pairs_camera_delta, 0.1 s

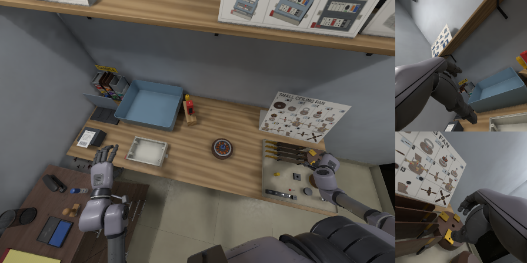R 716 170 781, 36 19 92, 67 -73 -11, 50, tips 15 14 124, 23 79 125, 5 79 125, -11 41 66, -27 38 59. L -355 121 588, -10 -35 93, 10 93 36, 96, tips 15 12 123, 26 -105 124, 5 -106 125, -16 -106 122, -40 -102 103. Base. Head -18 66. Camera 915, 0 -41 -91

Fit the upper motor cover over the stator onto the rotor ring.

R: position x=+34 y=+12 z=+9 rotation rx=+4.1 ry=+2.4 rz=+5.4 grip=+1 thumb thumb_x=+0 thumb_y=+0 thumb_z=+0 index index_x=+0 index_y=+0 index_z=+0 middle middle_x=+0 middle_y=+0 middle_z=+0 ring ring_x=+0 ring_y=+0 ring_z=+0 little little_x=+0 little_y=+1 little_z=+0 | L: position x=+0 y=+0 z=+0 thumb thumb_x=+0 thumb_y=+0 thumb_z=+0 index index_x=+0 index_y=+0 index_z=+0 middle middle_x=+0 middle_y=+0 middle_z=+0 | base forward=+0 left=+0 turn_left=+0.0 | head pan=+0.1 tilt=+0.0
